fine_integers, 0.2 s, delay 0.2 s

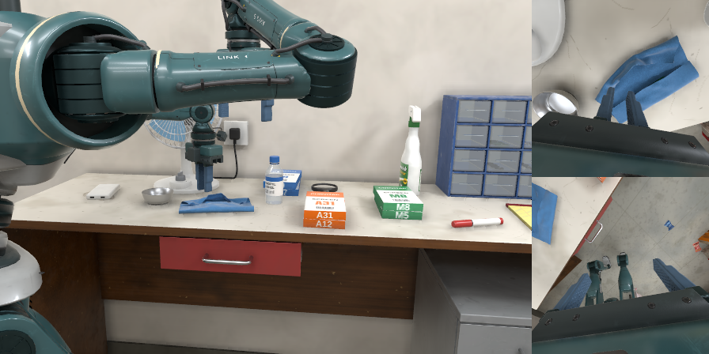R 380 -172 395, 0 0 -100, 0 -100 0, 110. L 544 161 161, 0 1 -100, -1 -100 -1, 22. Base. Camera -247 -827 469, 71 67 -22, 69 -72 1
37966,-17154,39458,31413,1,3,11000,54392,16146,16113,-31322,199,-12,2178,0,0,0

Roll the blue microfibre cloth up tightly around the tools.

37967,-17165,39458,31410,-1,6,11000,53071,16437,16049,-31349,-2836,10,2178,9,-18,0
